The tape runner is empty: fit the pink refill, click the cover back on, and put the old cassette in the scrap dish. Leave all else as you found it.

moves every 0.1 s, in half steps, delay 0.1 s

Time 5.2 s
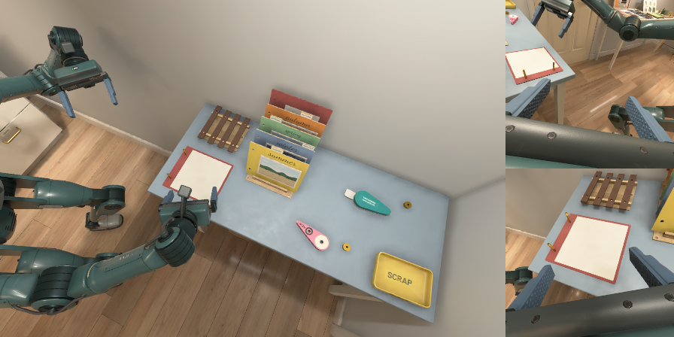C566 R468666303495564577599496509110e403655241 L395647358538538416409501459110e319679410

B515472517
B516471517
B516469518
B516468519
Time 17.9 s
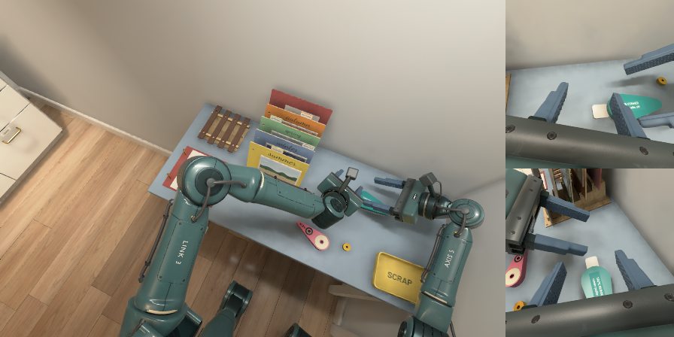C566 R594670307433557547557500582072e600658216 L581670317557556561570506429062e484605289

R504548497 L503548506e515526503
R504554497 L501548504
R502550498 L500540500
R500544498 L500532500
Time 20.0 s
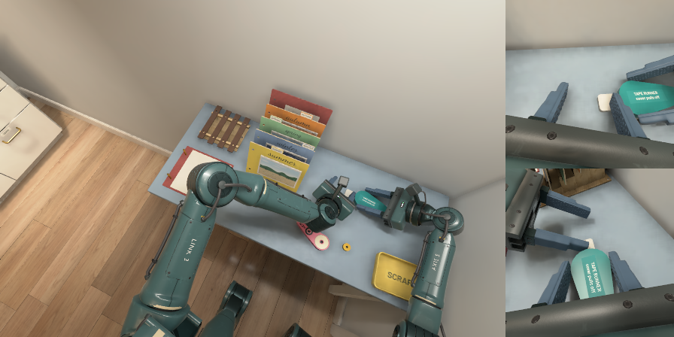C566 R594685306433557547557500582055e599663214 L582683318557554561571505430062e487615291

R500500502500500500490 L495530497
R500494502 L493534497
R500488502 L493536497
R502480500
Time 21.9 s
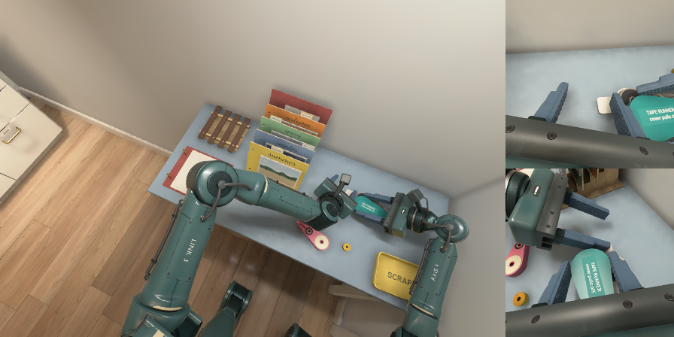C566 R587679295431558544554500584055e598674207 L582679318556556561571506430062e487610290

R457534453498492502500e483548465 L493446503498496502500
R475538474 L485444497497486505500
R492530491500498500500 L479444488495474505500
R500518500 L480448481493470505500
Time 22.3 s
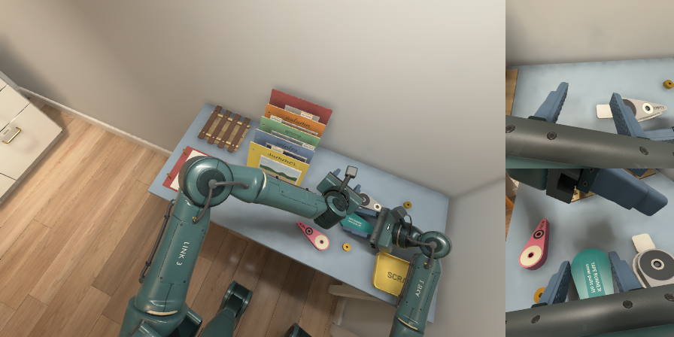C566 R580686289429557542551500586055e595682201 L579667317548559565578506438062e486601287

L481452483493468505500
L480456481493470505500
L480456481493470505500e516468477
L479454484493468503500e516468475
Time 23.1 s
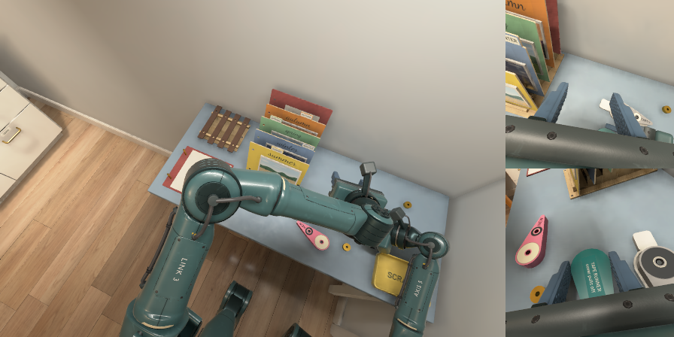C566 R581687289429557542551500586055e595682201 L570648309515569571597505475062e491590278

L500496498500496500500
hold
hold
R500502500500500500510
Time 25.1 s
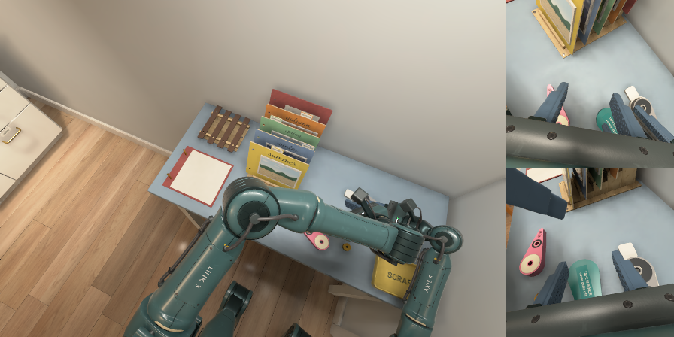C566 R585678294432558545555500584064e598675205 L564663291474582551591502542062e506599274

R526494530500508500500 L487526466491464496500
R526496530500508500500 L488528468493464493500
R524498530500508500500 L488528468493466493500
R522498528500508498500 L487526466493466493500
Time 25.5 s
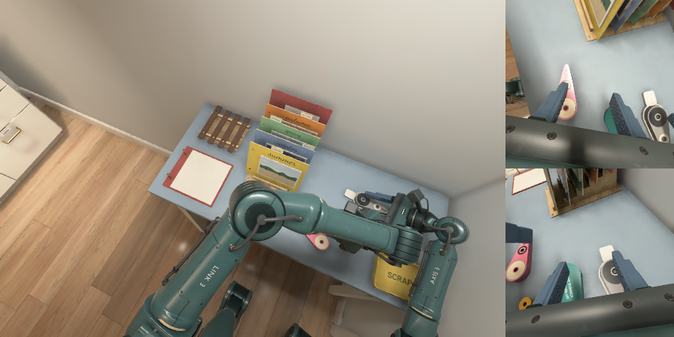C566 R590677301434557549560500580064e599670209 L561669284466586538576501565062e508602274

R519500525500506498500 L487526466495464493500
R518500519500506500500e495484515 L487526466495464493500e499506504
R513500514 L491522471495470493500
R508500511500502500500 L492516479497478494500
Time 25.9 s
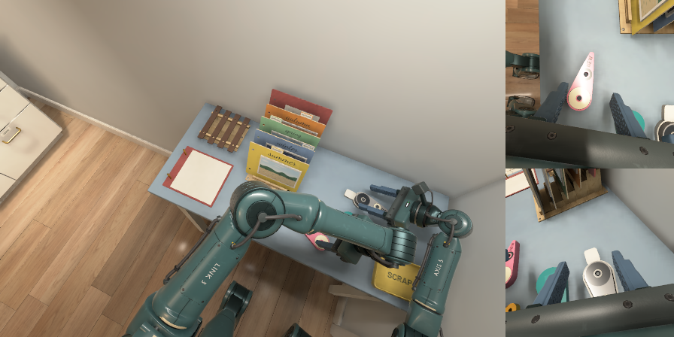C566 R594677305436558551563501578064e599666212 L558674277463589525557501582062e508604275

L496510489497488496500
hold
hold
hold
hold
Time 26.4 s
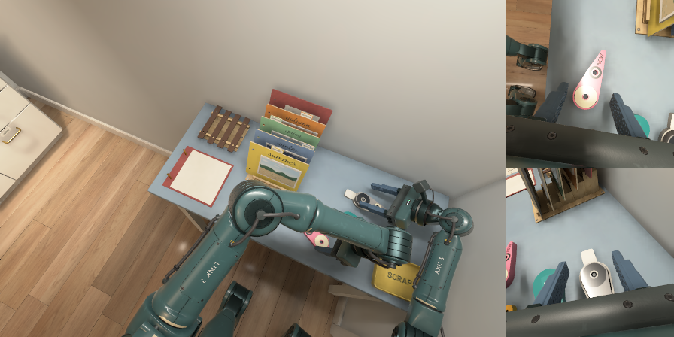C566 R594677306437558551563500577064e599665212 L558676275463590522553501585062e507605276

hold
R500498498
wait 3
R500516500502502500500 L500522498
R500534500 L499542494502500500500
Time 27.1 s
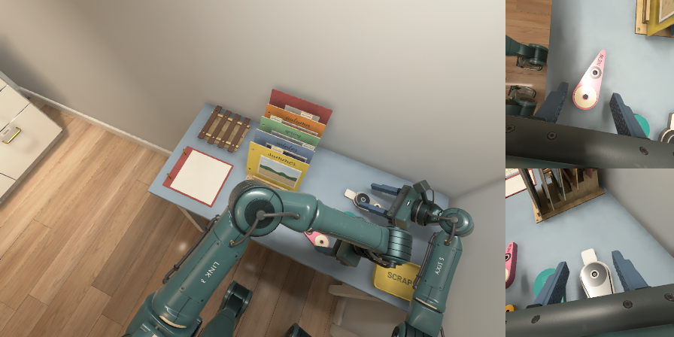C566 R594677306437558552563500577064e599666212 L558676276463590522553500585062e508606276

R502540502 L499546496
R500534500 L502538498
R500518500 L500522500
L500508500
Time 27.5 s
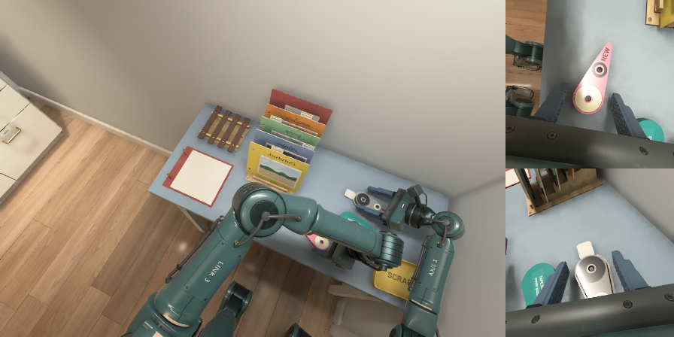C566 R594684306437557552564500577064e598669211 L558685275463590523553500585062e509610276

hold
hold
R500500500500500500472 L500500500500500500474
hold
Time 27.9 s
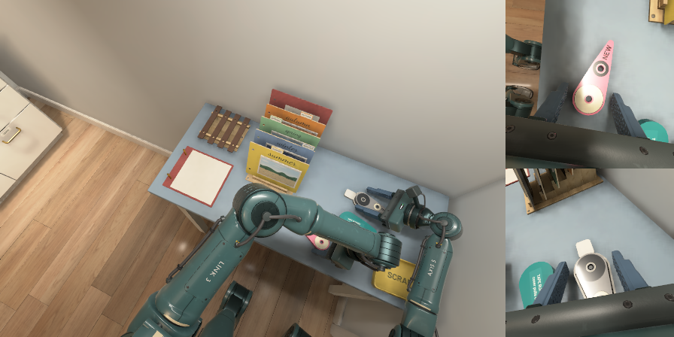C566 R595685306437557552564500577063e598668211 L558685275463590523553500585060e509610276

hold
hold
hold
hold
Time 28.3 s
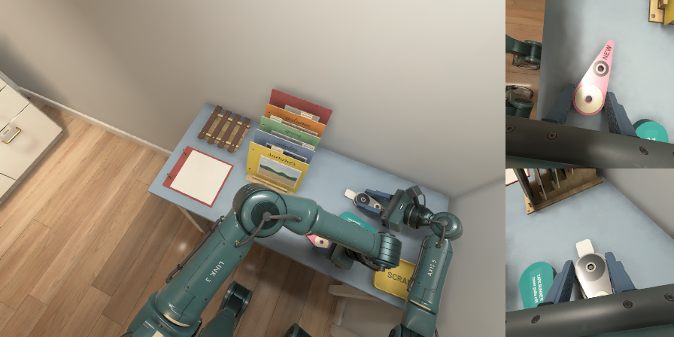C566 R595685306437557553564500577044e598668211 L558685275463590523553500585045e509610276

R500496500 L500496500
R500480500 L500478500
R502462502 L502460502500502500500
R511458504500510500500 L505460505500512500500
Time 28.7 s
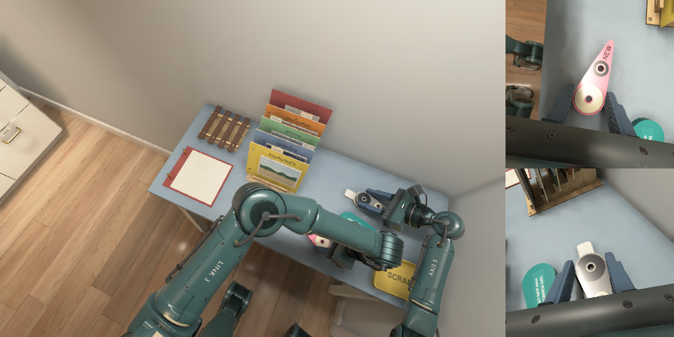C566 R595680306437557552564500577044e599667211 L558681275464590523553500585044e509607276

R520468510500520500500 L510472510500524500500
R531480514500526500500 L514484512500532500500
R536488518502532502500 L515492514500534500500
R538494517502534500500 L515496514500536500500
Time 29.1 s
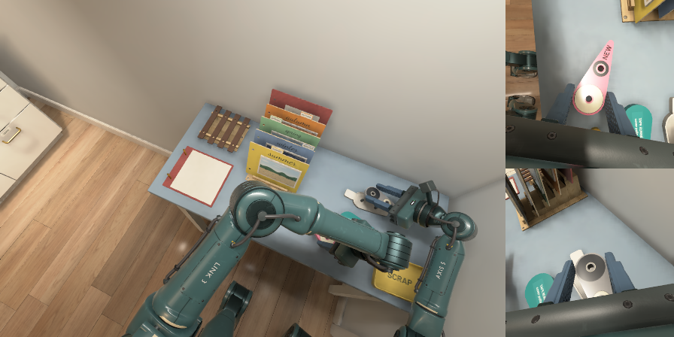C566 R601675309448557564577500563044e600668209 L561677277469590531570500571044e508605276

R540496517500534500500e495514495 L517496513500536500500
R540494519500534500500 L517496513500536498500
R538496519500534500500 L517498513500536498500
R540496517502536500500 L517498513500538500500
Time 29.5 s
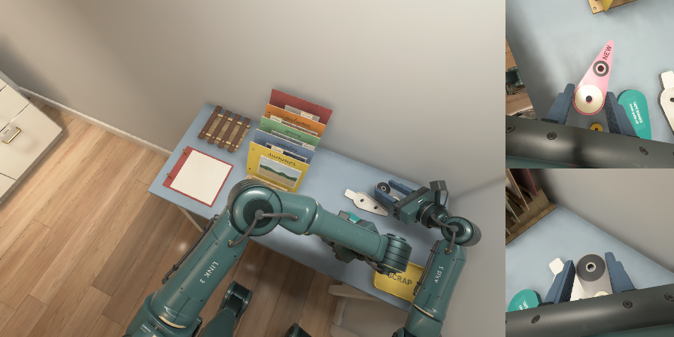C566 R610674313466557575591500541044e599670208 L564676280479590538587500549044e506604276

R540498517502534500500 L516498511500536500500
R538500517500534500500 L516498511500536498500
R538500517500534498500 L517498513500536498500
R538500517500534498500 L517498513500536500500
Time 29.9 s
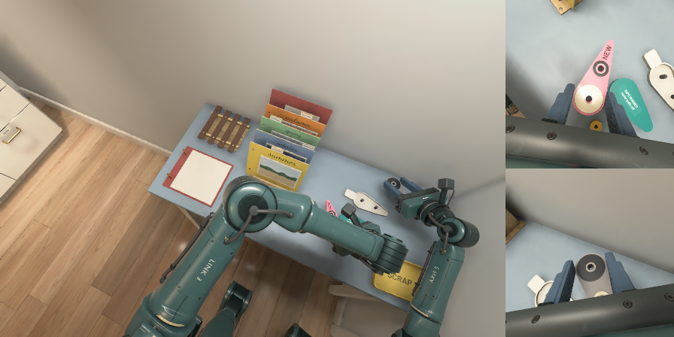C566 R618674316487557581599500516044e599671208 L568676283491590542597499523044e504603278

R538500517500534500500 L516498511500536500500
R538500517502534500500 L516498511500536500500
R537500515502534500500 L516500511500536500500
R533500512500528500500e503488507 L516500511500536498500
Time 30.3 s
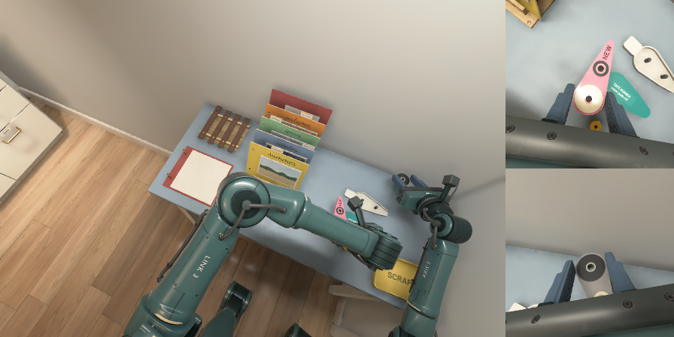C566 R627674320508557582600500491044e598670210 L572675286502590544600500495044e501603280

R524500510500522500500e513484502 L516498511500536498500
R515500505 L516498511500536500500
L516498511500536500500
R500500500500500500500 L516500509498538498500
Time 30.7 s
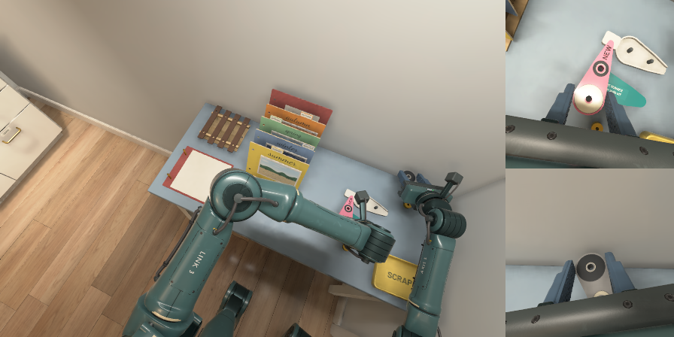C566 R630675321516557581598500481044e599668210 L575675288514590541595500468044e498604282

L516500509500536498500
L516500509500536500500
L516500509500536500500
L516500511500536500500
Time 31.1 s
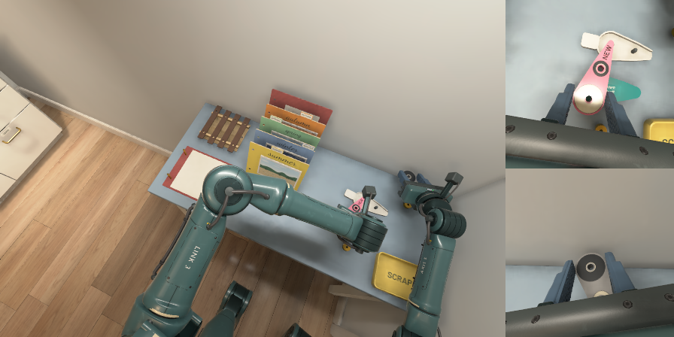C566 R630674321516557581598500481044e599668210 L579675290525590536582500443044e494606285

L516500511500536498500
L516500509500536498500
L516500507500536500500
L514500510500536500500
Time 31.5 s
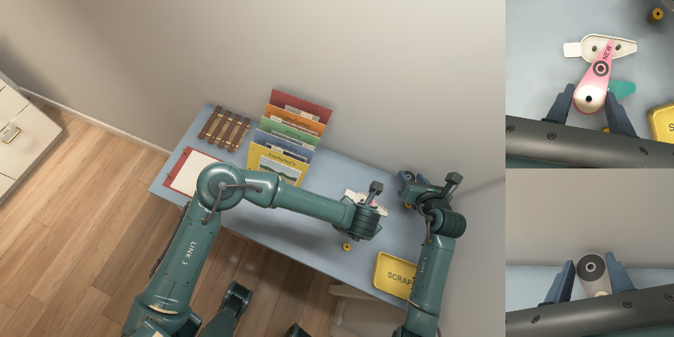C566 R630674321516557581598500481044e599668210 L582675292534590527563500423044e491610288

L514502510500536500500
L516500509500536498500
L516500509500538498500
L514500508500536500500
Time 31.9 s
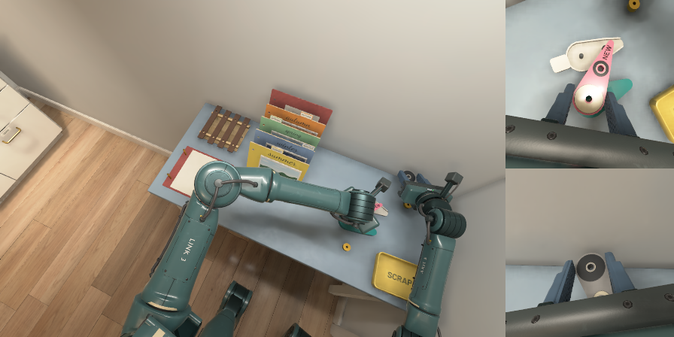C566 R630674321516557581598500481044e599668210 L585675295540590517539500408044e489614289

L514502508500536500500
L516502507500538500500
L514502510500536500500
L514500508500536498500
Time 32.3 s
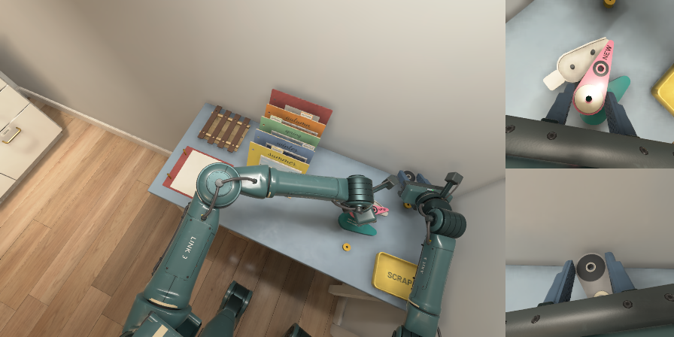C566 R630674321516557581598500481044e599668210 L588675296543590506513500401044e490619290

L514500508500538498500
L514500510500538500500
L514502510500536500500
L514502510502536500500
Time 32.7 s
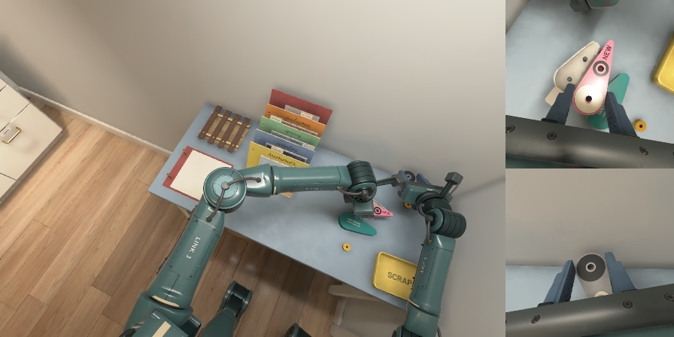C566 R630674321516557581598500481044e599668210 L592676298543590493485499401044e494624289

L514504512502534500500
L512516512500526500500
L511524514500514498500
L506518509
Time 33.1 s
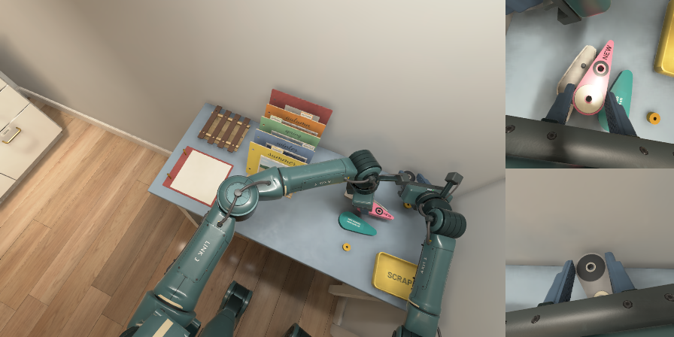C566 R630674321516557581598500481044e599668210 L594679301541590485466500406044e500629286

L503506504
hold
hold
L506498509500502502500
L511498516
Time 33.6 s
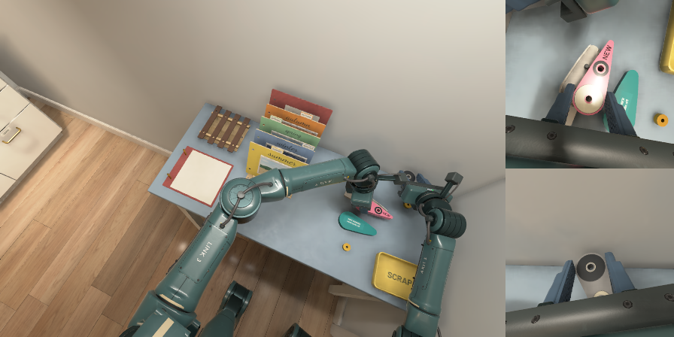C566 R630674321516557581598500481044e599668210 L595679302541590485466500406044e502629285

L511500516
L509504517
L506504511
L503504506
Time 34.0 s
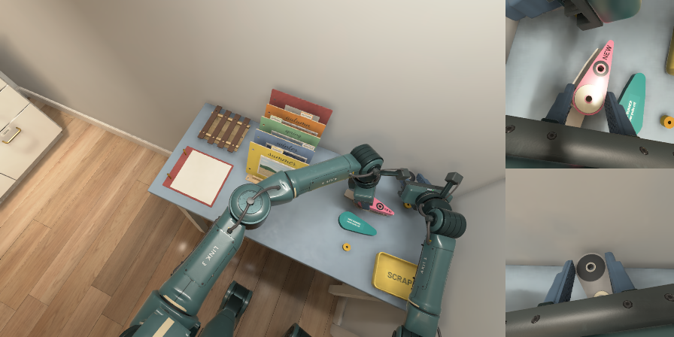C566 R630674321516557581598500481044e599668210 L597680305540590485465500406044e507630282

L501504504
L500508502
L502510500
L500512500
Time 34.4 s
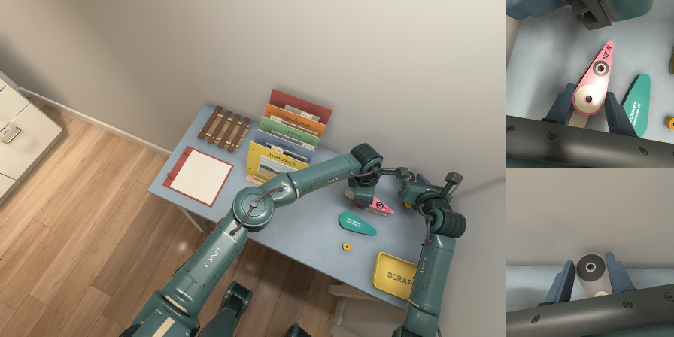C566 R630674321516557581598500481044e599668210 L597681306540590485465500406044e507631281

L500512500
L500512500
L500510500
L500508500
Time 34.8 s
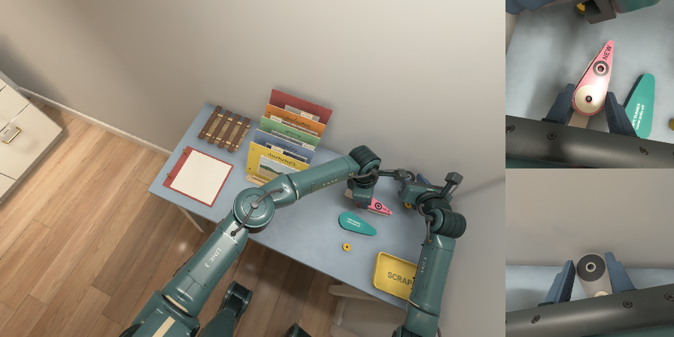C566 R630674321516557581598500481044e599668210 L597684306540590485465500406044e507632281

hold
hold
L500502500500500500526
hold
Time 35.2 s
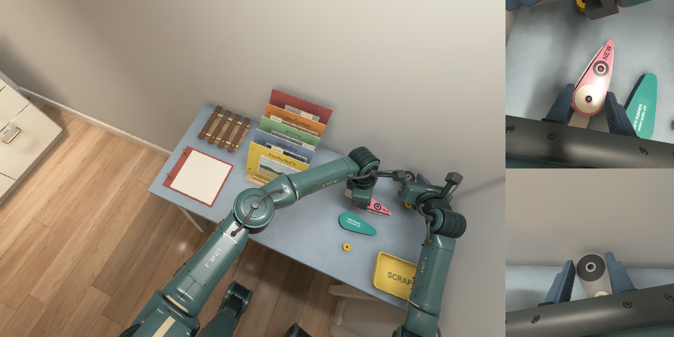C566 R630674321516557581598500481044e599668210 L597684306540590485465500406045e507633281

hold
hold
hold
hold
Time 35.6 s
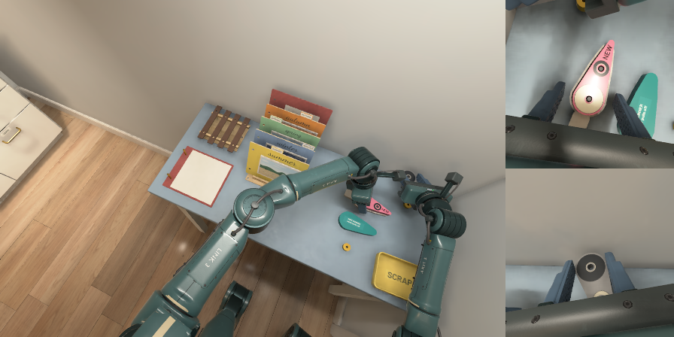C566 R630674321516557581598500481044e599668210 L597685306540590485465500406070e507633281

L500496500
L500480500
L497464496
L485464483
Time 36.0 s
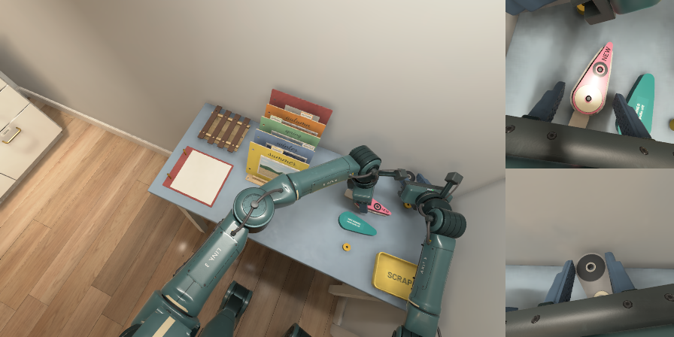C566 R630674321516557581598500481044e599668210 L597680306540590485465500406070e507630282

L469474467500498500500
L454486450500494500500e423474543
L445494437498494500500e422470537
L448500441498496502500e438480526
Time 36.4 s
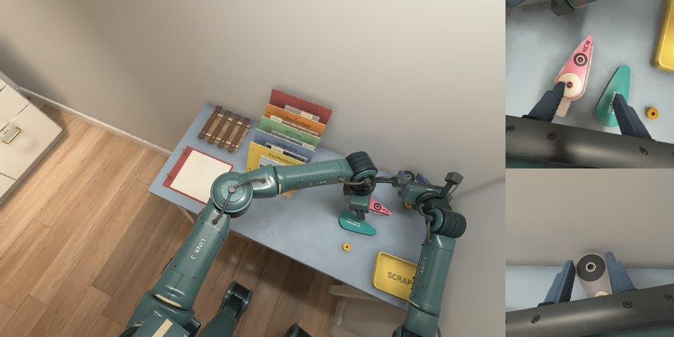C566 R630675321516557581598500481044e599668210 L588677296541590487469500405070e491625290

L461500456498496502500
L479500475
hold
hold
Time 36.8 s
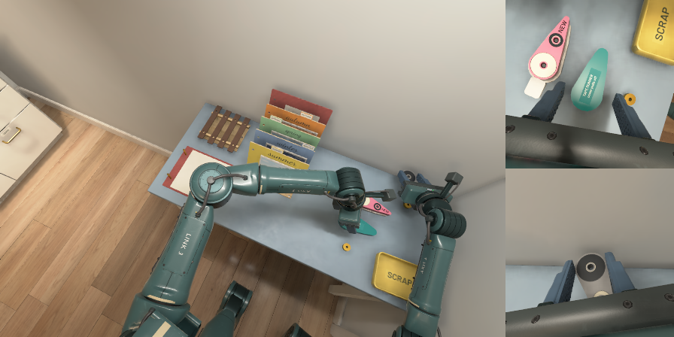C566 R630674321516557581598500481044e599668210 L583677290541591487471500404070e486623292

hold
L504522499
L504542499502500498500
L504546499
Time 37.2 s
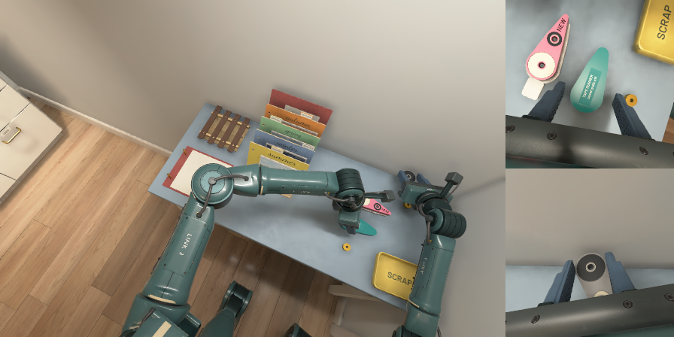C566 R630674321516557581598500481044e599668210 L583682290541590487470500404070e486626292

L500536500
L500522500
hold
hold
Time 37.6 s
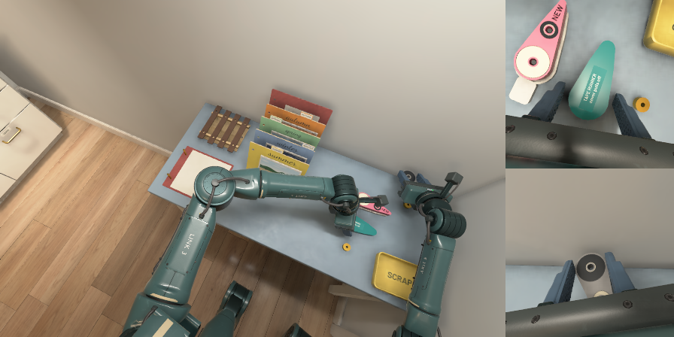C566 R630674321516557581598500481044e599668210 L584687290541590488471500404070e486628292

hold
L500500500500500500460
L500500500500500500460
L500500500500500500460
L500500500500500500460
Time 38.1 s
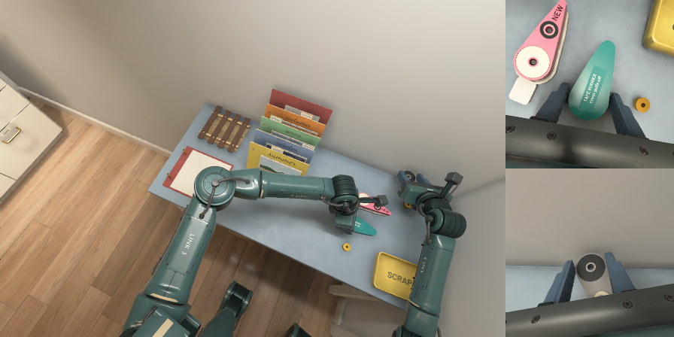C566 R630674321516557581598500481044e599668210 L584687290541590488471500404055e486628292

L500500500500500500490
L500500500500500500490
L500490500500500500490
L500472500
L505462505
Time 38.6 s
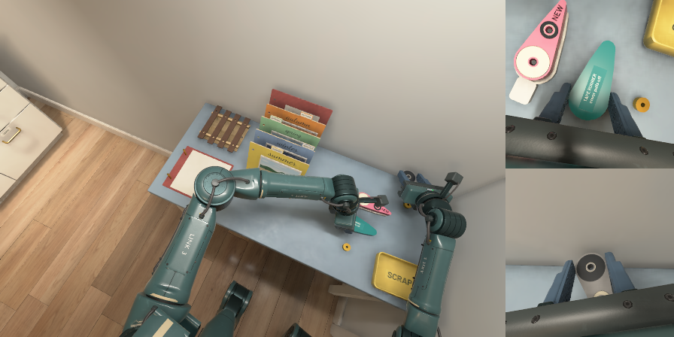C566 R630675321516557581598500481044e599668210 L584685290541590488471501404055e486627292

L515464515500502502500
L528476529500506502500
L536494540498508500500
L538506542500508500500
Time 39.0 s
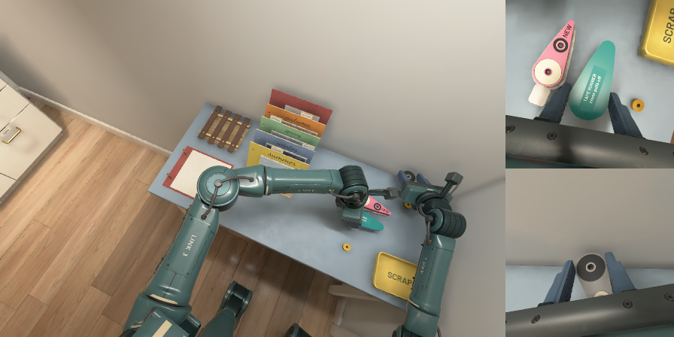C566 R630674321516557581598500481044e599668210 L588679294540591486468500405055e493627290

L536506538500506500500
L525504526500504500500
L513502514
hold
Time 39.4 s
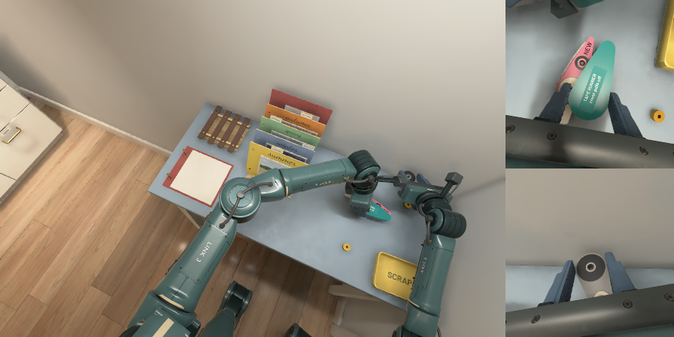C566 R630674321516557581598500481044e599668210 L594680301539591484464499407055e502629285

hold
hold
L506500509
L512502518502500498500
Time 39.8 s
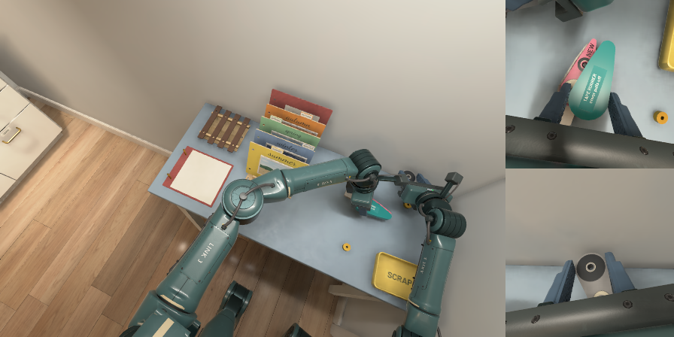C566 R630674321516557581598500481044e599668210 L595680302539591484464500407055e502629285

L514504520502502498500
L511504516
L506502511
L503502506
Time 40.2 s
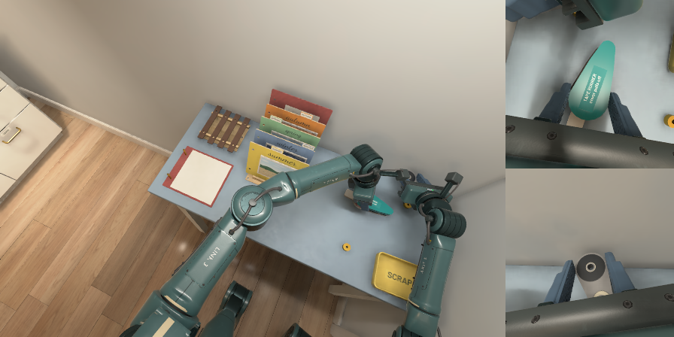C566 R630674321516557581598500481044e599668210 L597680305540590485463500407055e507630282

L503504504
L502506502
L500510500
L500514500
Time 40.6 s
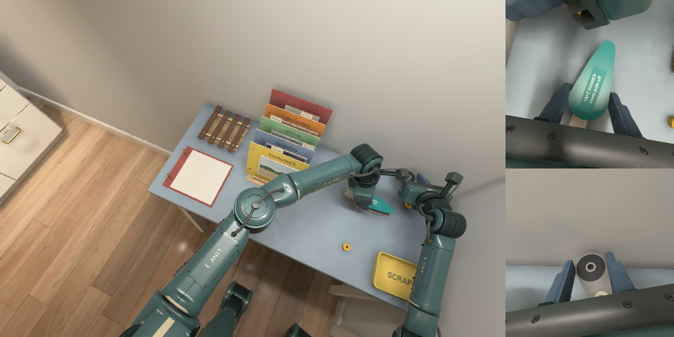C566 R630674321516557581598500481044e599668210 L597682306540590485463501407055e508631281

L498516500
L498518498
L498520498500500502500
L497524496503500506500
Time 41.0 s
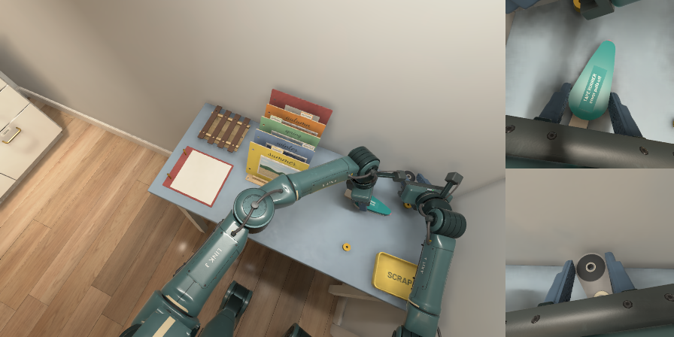C566 R630674321516557581598500481044e599668210 L597684306540590485463501407055e508633281

L495530497
L493534495
hold
hold
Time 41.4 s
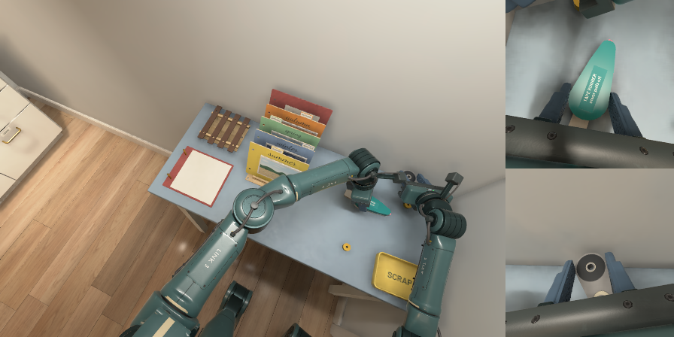C566 R630674321516557581598500481044e599668210 L597684306540591487463503407055e507632282

L496522499497502505500
L500508500496502503500
L500494500498500500500
L500484502498500498500
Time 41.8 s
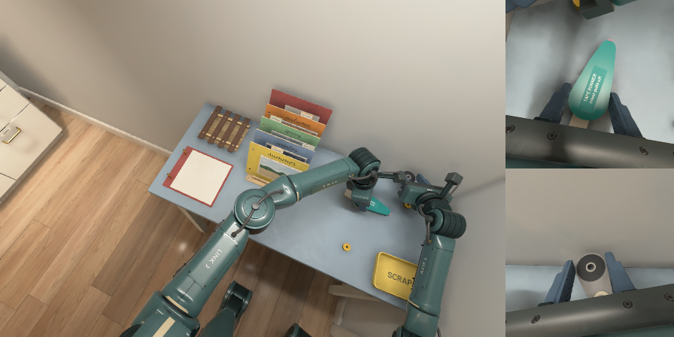C566 R630675321516557581598500481044e599668210 L597684306539591485463501407055e507632281

L502484502
L502492500
hold
hold
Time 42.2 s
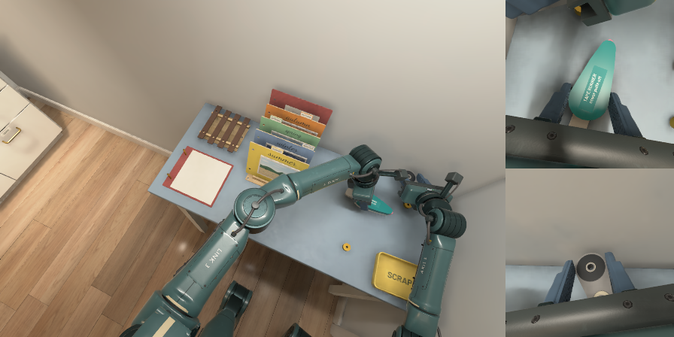C566 R630674321516557581598500481044e599668210 L597682306540590485463501407055e508632281

L500508500
L500516500
L500514498
hold
hold
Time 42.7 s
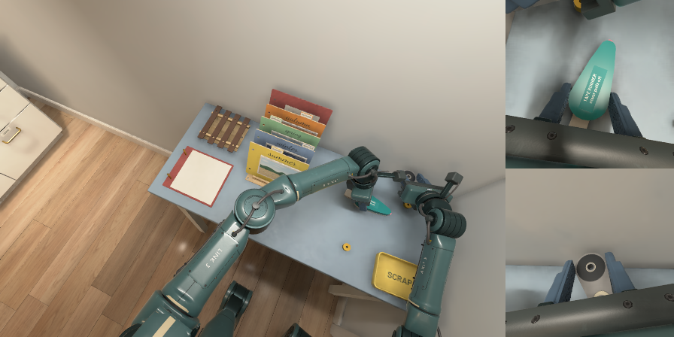C566 R630674321516557581598500481044e599668210 L597684306540590485463501407055e508633281

hold
L500502500500500498514
hold
L500500502
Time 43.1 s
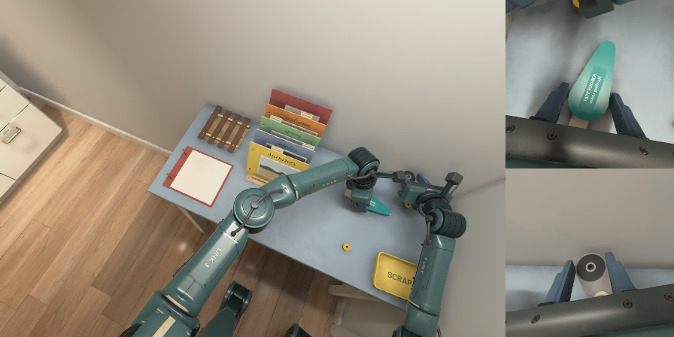C566 R630674321516557581598500481044e599668210 L597685306541590485463501407069e507633282

hold
L500490500
L500472500
L496454501
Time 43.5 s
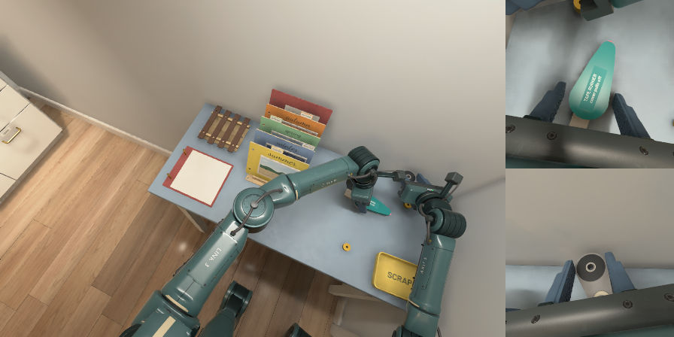C566 R630674321516557581598500481044e599668210 L597682306541590485463501407068e507631282

L487446498498498502500
L475436499
L467426498
L465428498500498500500
